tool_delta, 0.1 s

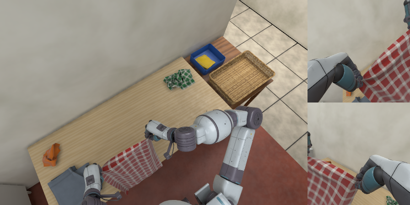R -59 969 273, -32 95 -2, -66 -21 72, 0, tips 21 51 153, 31 64 156, 6 59 153. L -306 986 96, -10 98 18, 43 21 -88, 0, tips 21 -48 154, 29 -66 155, 9 -59 154. Base. Camera 1500, -3 90 43, 100 4 0

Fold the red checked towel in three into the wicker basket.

R488525528497500499500t505535483i497472487m501489494 L495476529504500500500t505462482i500526488m498510494 B500500500
